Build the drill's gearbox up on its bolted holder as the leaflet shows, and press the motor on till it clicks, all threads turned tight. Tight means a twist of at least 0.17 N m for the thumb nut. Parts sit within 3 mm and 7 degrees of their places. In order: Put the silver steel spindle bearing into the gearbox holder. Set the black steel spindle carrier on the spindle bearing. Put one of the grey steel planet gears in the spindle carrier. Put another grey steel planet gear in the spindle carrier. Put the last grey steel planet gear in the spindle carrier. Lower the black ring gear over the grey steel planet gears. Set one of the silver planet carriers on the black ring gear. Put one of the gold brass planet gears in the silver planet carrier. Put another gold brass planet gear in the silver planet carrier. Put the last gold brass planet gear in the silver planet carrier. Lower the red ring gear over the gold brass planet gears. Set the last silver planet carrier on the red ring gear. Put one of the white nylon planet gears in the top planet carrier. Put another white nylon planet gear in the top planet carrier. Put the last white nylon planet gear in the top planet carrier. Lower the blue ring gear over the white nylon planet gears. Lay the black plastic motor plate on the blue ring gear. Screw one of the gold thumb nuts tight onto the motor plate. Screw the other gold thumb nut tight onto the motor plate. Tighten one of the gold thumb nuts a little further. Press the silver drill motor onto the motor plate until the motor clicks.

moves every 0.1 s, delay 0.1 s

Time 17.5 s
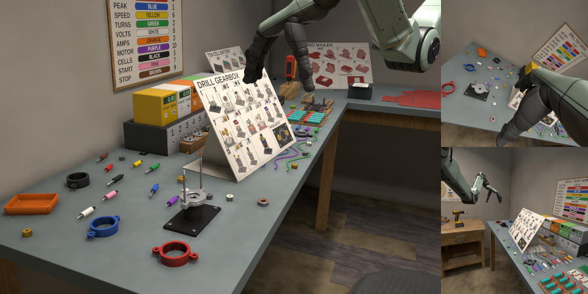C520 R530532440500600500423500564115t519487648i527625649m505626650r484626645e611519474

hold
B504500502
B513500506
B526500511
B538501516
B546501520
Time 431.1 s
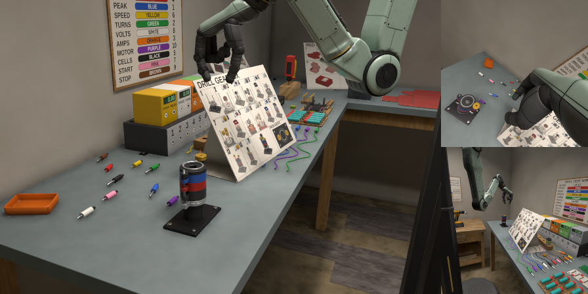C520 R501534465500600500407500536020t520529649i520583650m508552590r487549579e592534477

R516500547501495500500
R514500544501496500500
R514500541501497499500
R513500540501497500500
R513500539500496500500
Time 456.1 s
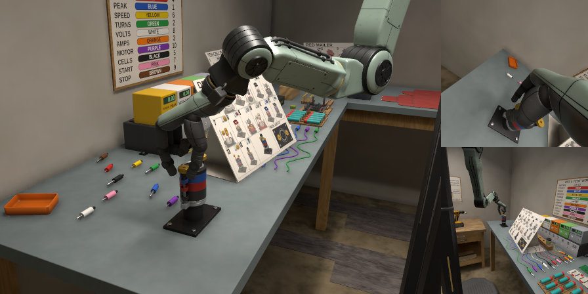C520 R483574423500600500409500541010t520536649i521576650m508553589r487549579e581530463

R505498537t499500500
R487502519i500493499
R475502487i500499500
R478505463
R497503465
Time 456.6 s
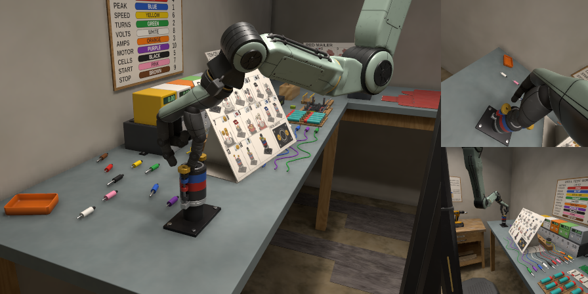C520 R480573430500600500409500541014t509531648i521576650m508553589r487549579e583531467

R514502481t514509500
R524499513t504503500
R522495537t501501500
R505498537t499500500
R488502519i500493498
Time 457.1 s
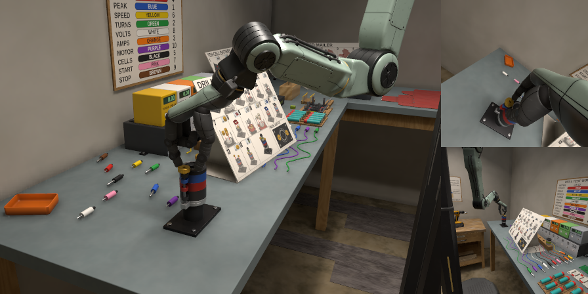C520 R487573432499600500409500541011t520536649i520580651m508553589r487549579e587532468

R476502487i500498499
R478505463
R496503465i500501500
R514500481t512509500
R524498513t503503500
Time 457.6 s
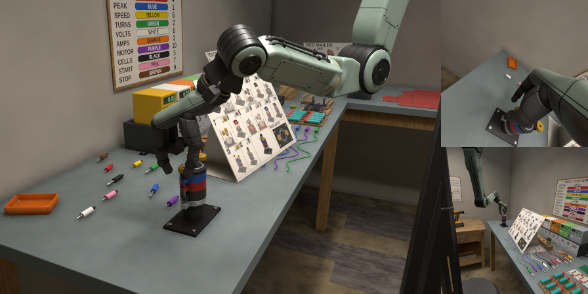C520 R482574422500600500409500541010t519535649i521576650m508553589r487549579e581530463

R521495537
R505498537t499500500i499497500
R487503519i499495500
R475503486i500499500
R476505464
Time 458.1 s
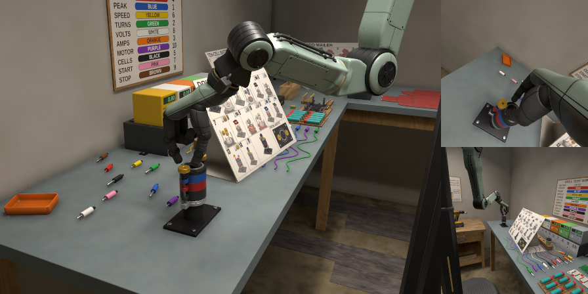C520 R483573434500600499409500542009t520536649i521577650m508553589r487549579e586532469

R486503470
R493500487t513511499
Rt504505499
Rt501501499
Rt499499500
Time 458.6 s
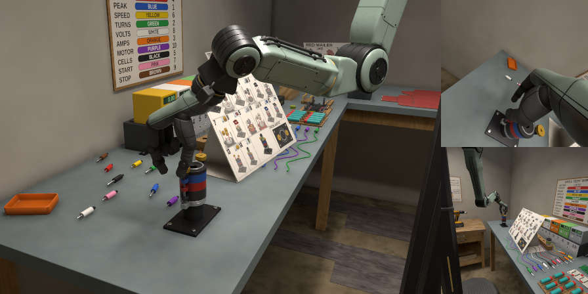C520 R478574425500600500409500541008t521537648i521576650m508553589r487549579e578529463

hold
hold
hold
R500500500
hold
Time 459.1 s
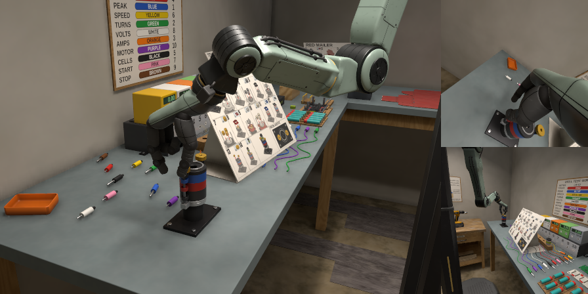C520 R478574424500600500409500542010t520535648i521576650m508553589r487549579e578529463

hold
R501491502
R504483506
R512487519
R520495533
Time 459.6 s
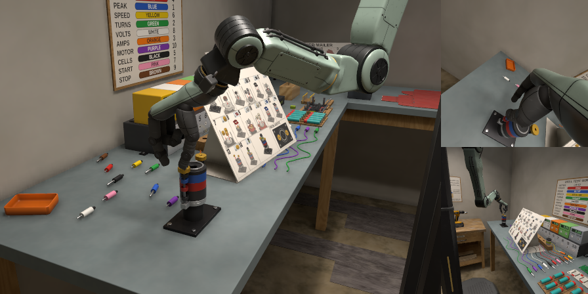C520 R479569426499600500409500541010t520535648i521576650m508553589r487549579e579530463

R523499540
R524501541
R523502537
R520504532
R512511520
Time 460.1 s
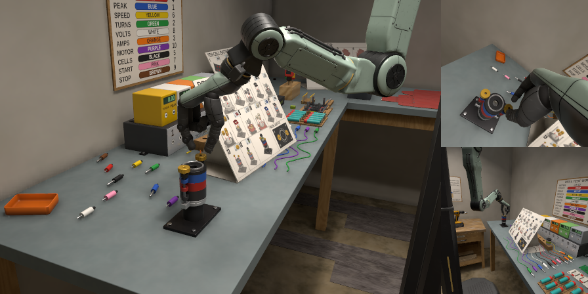C520 R491569447499600499409500541010t520535648i521576650m508553589r487549579e594534475

R503516508
R494511504
R488504501
R483498482
R483496464
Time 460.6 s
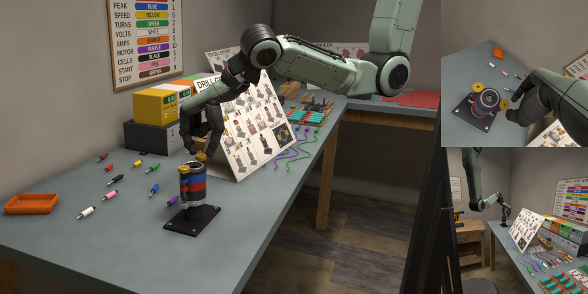C520 R490574451500600500409500542010t519535649i521576650m508553589r487549579e598534477

R497496465
R513498481t509509499
R524502512t502503500
R522503537t500501500
R505504538
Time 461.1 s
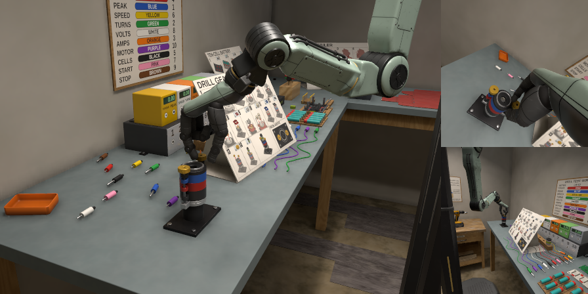C520 R494572446498600500409498541009t521536649i522577650m508553589r487549579e599534477

R489508521
R475502488
R477497462
R496496464
R514496481t512509500
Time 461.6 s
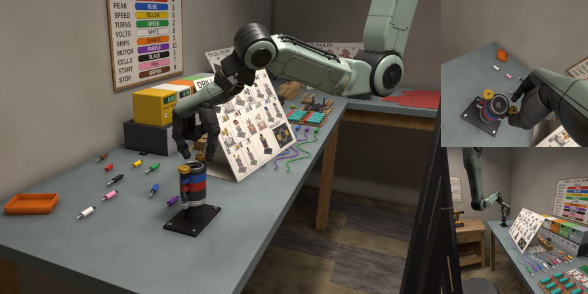C520 R488573441500600500409500541012t518533649i521577650m508553589r487549579e592533473

R525502513t503503500
R521503537t500501500
R504505537t499500500
R488509520
R475500488
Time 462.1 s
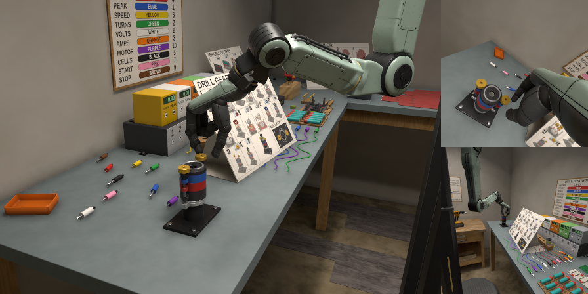C520 R493574451499600499409500541009t520536649i521577650m508553589r487549579e600534478

R478496463
R497496464
R514496480t514509500
R524502513t504503499
R521503537t501501500
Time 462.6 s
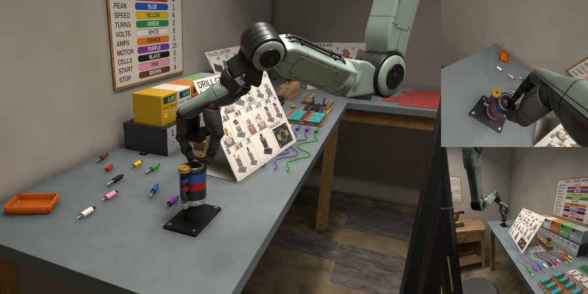C520 R492573442499600500409499541010t521536649i522577650m508553589r487549579e596534475

R505504538t499500500
R489508521
R475501488i499500500
R478497463
R496496464
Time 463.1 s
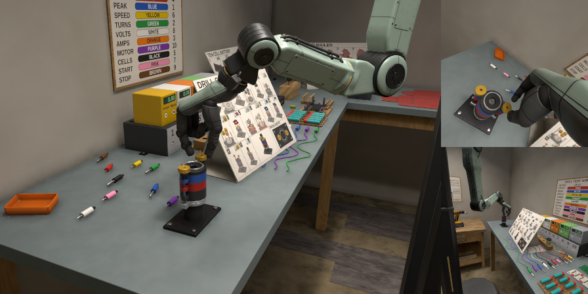C520 R489574447500600500409501542016t511530649i521577650m508553589r487549579e595534476

R514497482t508509499
R525501514
R524502536t500501500i500499500
R516501532t499500500
R509500514i499498500
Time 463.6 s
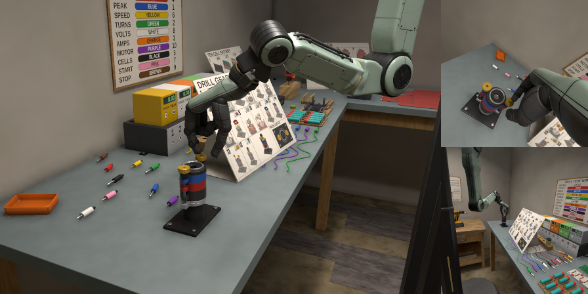C520 R496572448499600500409499541010t520536649i521578650m508553589r487549579e599534477

R500490501
R499488498
R499492499
hold
hold
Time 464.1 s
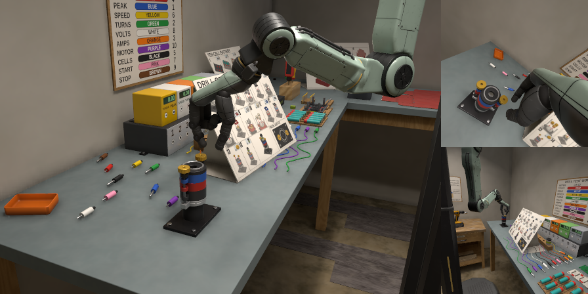C520 R496569450500600500409500541009t519536649i521576650m508553589r487549579e601534478

hold
hold
hold
Rt500498500i500503500m499500501
Rt500488502i500515503m499501511
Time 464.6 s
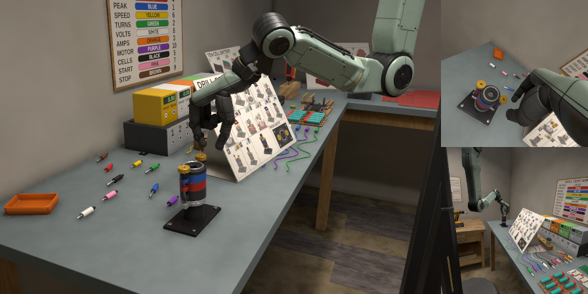C520 R496569450500600500409500541010t519536649i521577650m508553589r487549579e600534478

Rt500471503i504531503m498517541
Rt500462500i508539500m498543555
Rt500463497i506531497m500568546
Ri507519496m502550521
Rm502530503
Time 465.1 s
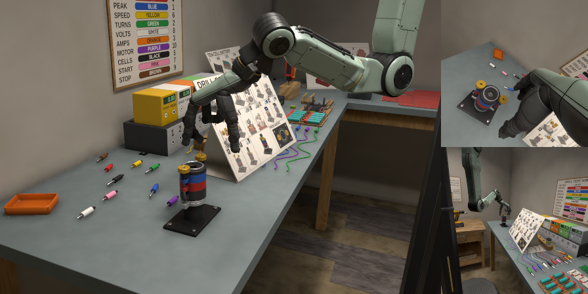C520 R496569450500600500409500541099t519494649i527620651m506605650r487549579e600534478

Rm501513499
hold
R500498499500499500500t500506501i500498500m500495500
R498493496500497500500t500510501i500494500m500488500
R495489492500494500500t500512501i500491500m500488500
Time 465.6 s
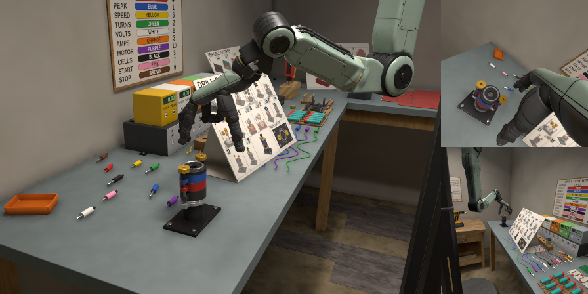C520 R496568449500600500409500540111t519491648i531621650m508621650r487549579e600534478

R491490486500490500500t500511500i500491499m500490500
R489493482500487500500t500511500i500492499m500491500
R487495480500485500500t500511500i500491500m500489500
R486499479500484500500t500511500i500490500m500489500
R486502478499483500500t500511500i500489500m500489500
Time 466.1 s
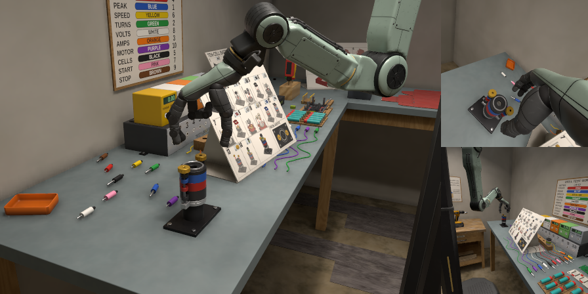C520 R491564440500600501402500518077t519509649i531607650m508603650r487549579e595534476

R487504479499484500500t500510500i500489500m500489500
R487506481500485500500t500509500i500489500m500489500
R489509483500487501500t500509500i500489500m500489500
R492512488499491501500t500509500i500489500m500495500
R496512493499495500500t500509500i500490500m500495500
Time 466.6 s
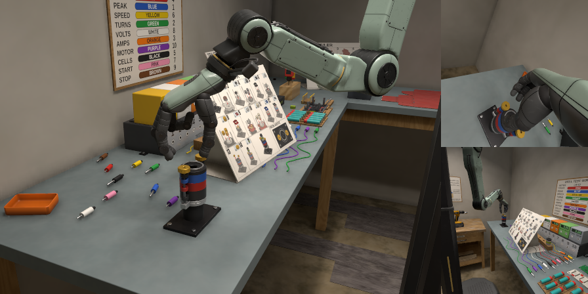C520 R484568429500600501401500489043t519525649i531588650m508585650r487549579e588533472

R499507498499498500500t500503500i500495500m500497500
R500502500t500503500i500497500
Rt500505499i500497500m500497500
Rt500500499i501500500m501500500
R500502500t501500500i501500500
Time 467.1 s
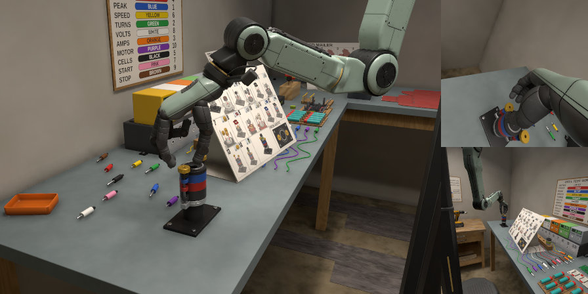C520 R483570428500600500401500487031t519531649i531581650m508582650r487549579e588533473

R499510500t500499500i500501500m500501500
R499515500
R500510500m500499500
hold
hold
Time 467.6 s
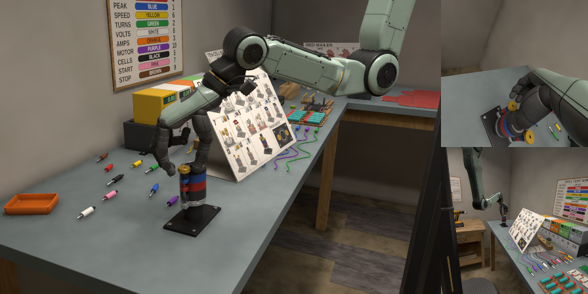C520 R483574428500600500401500487032t519531648i531582650m508582650r487549579e589533473

Rt500501500i500498500m500498500
Rt500504500i500495500m500495500
hold
Ri500495500m500495500
Rt500503500i500495500m500495500
Rt500503500i500495500m500495500
Rt500503500i500495500m500495500
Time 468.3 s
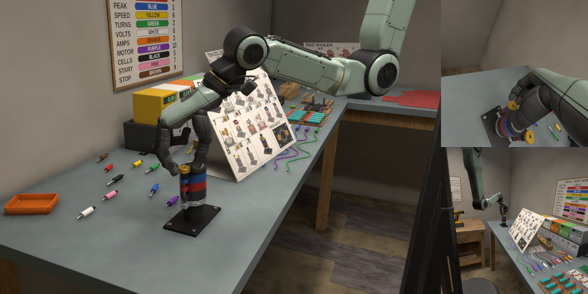C520 R483574428500600500401500487022t519534648i531575650m508575650r487549579e589533473

Rt500499500i500494500m500500499
Rt501509498i499495499m499495498
Rt502524492i498490495m499489494r500500497
Rt504534488i497486494m499484493
Rt503527490i498488495m499487494r500500496
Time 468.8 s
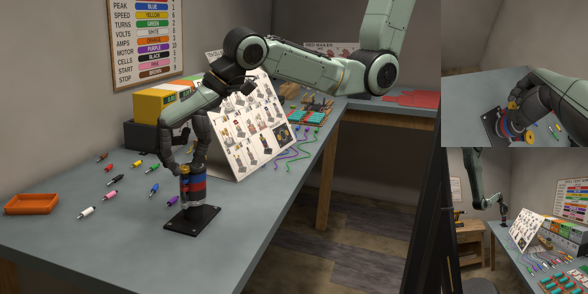C520 R483574428500600500401500487016t519536648i531571650m508572649r487549579e589533473

R500500501500503500500t503526491r500500497
R499500501500514500500t503529489i497486495m499485493r500500497
R499500501500523500500m500484493r500500497
R500500501500526500500t504532487i497485494m500483492r500501497
R500500501501527500500t505536485i497483493m500481491r500501497
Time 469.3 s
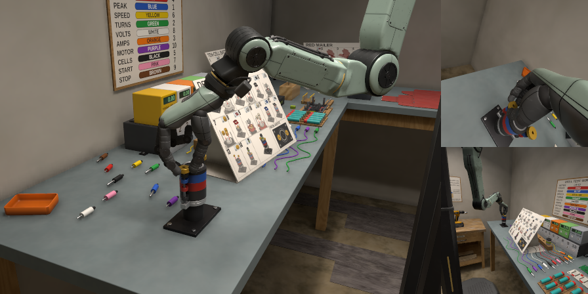C520 R483575428500600499400500506014t519538648i531570649m507572649r487549573e588533471

R500500501501528500500m499481491r500501497
R500499501500524500500r500501497
R500499501500513500500t510536485r500501497
hold
Rt514536484i497487494m497479489r500501499
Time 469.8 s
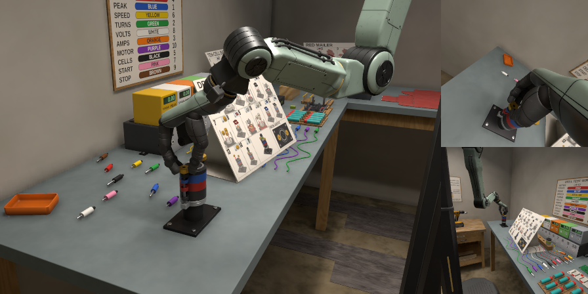C520 R483574428499600500412499547012t513539647i531567649m509573650r487550569e583531465

hold
Rt511526491i497491496m498484493
Rt504508498i499498499m501495498
Rt501500500i500501500m502500500r500499500
Rt500499500i501501500
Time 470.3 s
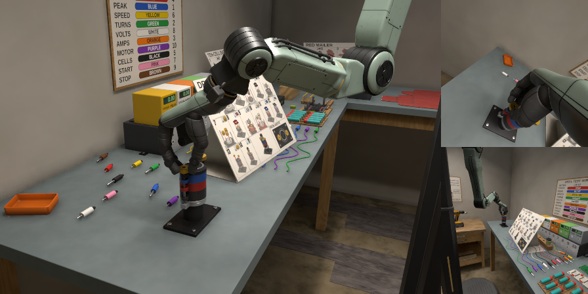C520 R483574428499600499412499547013t512538647i530568648m508574650r487551568e583531465

R501500503m500501500
Rt500500499i500501500m500501500
Rt500498500i500503500m500503500
Rt502494500i500509500m499507499r500499504
Rt505493501i500512501m499508499r500499506
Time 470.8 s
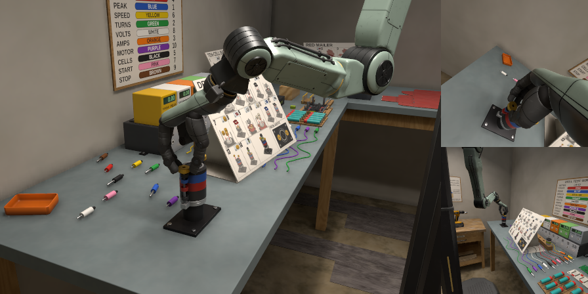C520 R483574428499600500412499548019t513535647i532571649m510576651r487550568e583531465

Rt505496501i499511501m499504500r500497508
Rt504499501i499504501r500499507
Rr500500506
R500497499
R501489501t501501500i500499500r500500502
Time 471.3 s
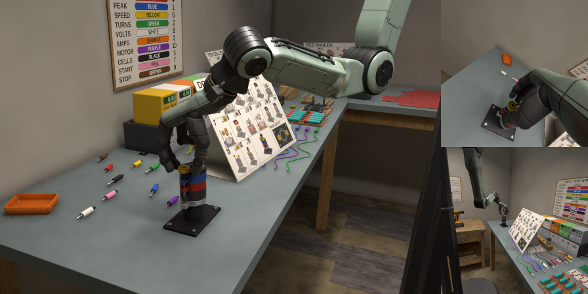C520 R483574429499600500412500547033t518530649i531582650m508582650r487548578e583531465

R503483506500499500500
R510488520500495499500
R515496533500492499500
R517502538500492500500
R515506534500493500500
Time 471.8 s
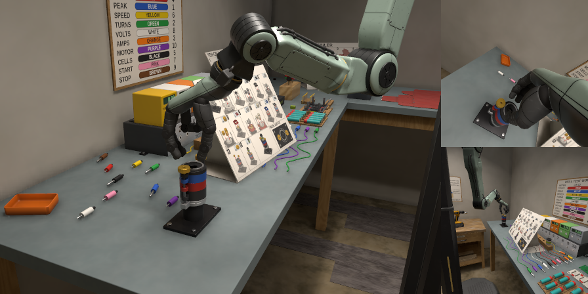C520 R488569439500600500408500540032t519530649i531582650m508582650r487548580e592533473

R509512519
R503515505501499500500
R500511499
hold
R500500501
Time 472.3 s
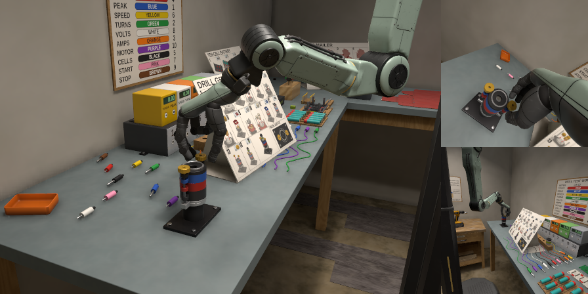C520 R491574446500600500406500535032t519530649i531582650m508582650r487548580e597534476

hold
hold
Ri500499500m500499500
Rt500504500i500496500m500495500
Rt500505500i500495500m500494500
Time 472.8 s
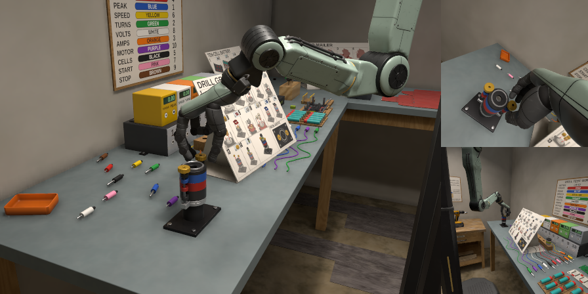C520 R491575446500600500406500535032t519531649i531581650m508582650r487548580e597534476

Rt500505500i500495500m500494500
Rt500505500i500495500m500494500
Rt500504500i500495500m500494500
Rt500499500i500499500m500494500
Rt500501499i500498499m500499499
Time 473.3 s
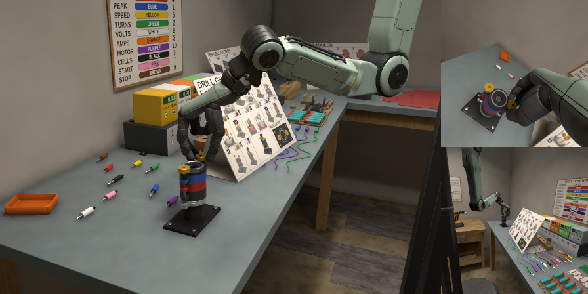C520 R491574446500600500406500535019t519536649i531576651m508573651r487548580e597534476

Rt502517495i499491497m499493496r500500498
Rt503532489i498484495m499487493r500500496
Rt505541483i497478492m499482491
R499499499499507500500t504539483r500500496
R498499498499518500500t503538483r500500497
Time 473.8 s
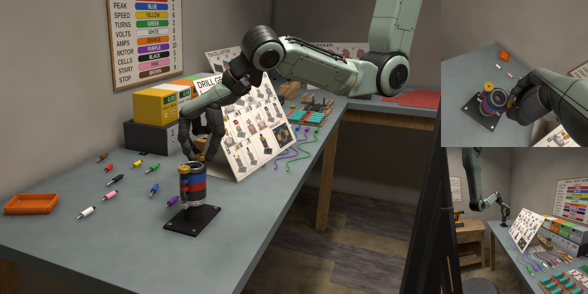C520 R491575446500600500407500537013t521539648i531574650m509570649r487548576e597534476

R498499498500524500500r500500497
R498499498500526500500r500501497
R499499499500527500500
R499499500500527500500t510538483i495484493m497481491r500501497
R500499500500520500500
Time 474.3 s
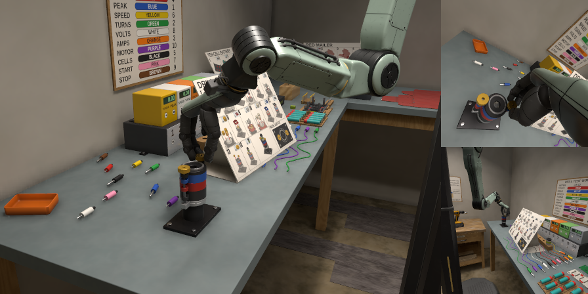C520 R491575446500600500434500575012t513540648i533570649m509572649r487549571e589533470

R500499500501510500500t513537483m498480490r500501497
Rt514537484i496482493m500482492
hold
Rt513535485m500484492r500501499
Rt506518495i498491497m500493497
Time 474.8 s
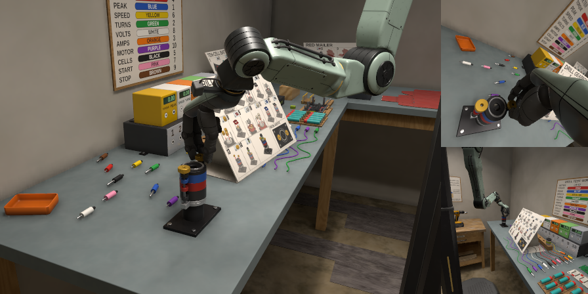C520 R491575446499600500445499583011t515540648i531573650m507568649r487550568e584531467

Rt499500500i500499500m500502500r500500501
Ri500501500r500499501
Rt499500499m500502500
Ri500501499m500502500
Rt500500499i500501499m500502500
Rt501496500i500505500m500506500r500500501
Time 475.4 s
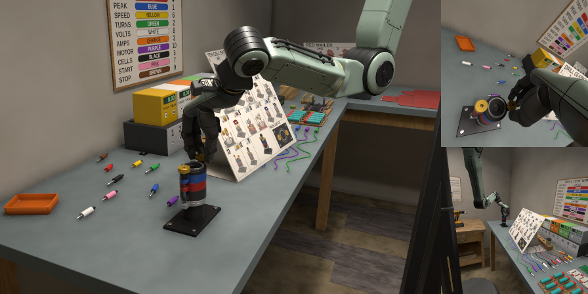C520 R491575446499600500445499583016t513537648i532574650m507571649r487550569e584531467

Rt504491500i499509500m501511500r500499505
Rt506490501m501512500r500499507
Rt505495501i499504500m501506500r500498507
Rr500499506
hold
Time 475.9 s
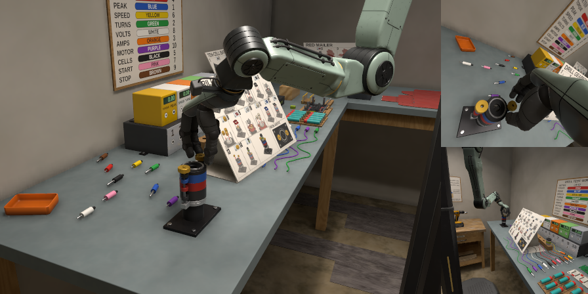C520 R491574446499600500445499583036t518528648i531583649m508584649r487549575e584531467

R500494500t500501500r500500503
R500485501
R500479503499497500500t500501500
R499477507500493499500
R499477512500489499500
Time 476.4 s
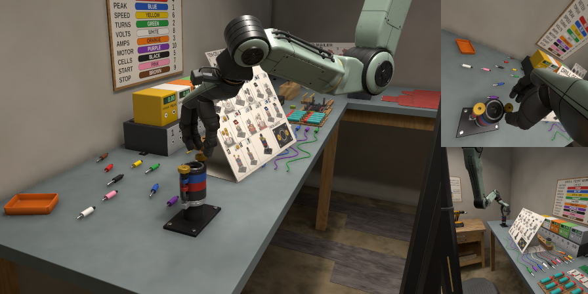C520 R491569446499600500443500582034t519529649i531583650m508583649r487548580e584531467

R499479516500486500500
R499481518500484500500
R498482518500483500500
R498482517500483501500
R499483517500483501500
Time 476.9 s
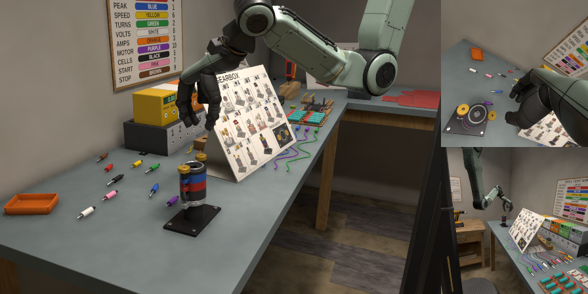C520 R490556456500600500421500561034t519530649i531583650m508583649r487548580e589533474

R499484518500483500500
R498484518500484500500
R498484518501484500500
R498485518501483500500
R498485518500483500500
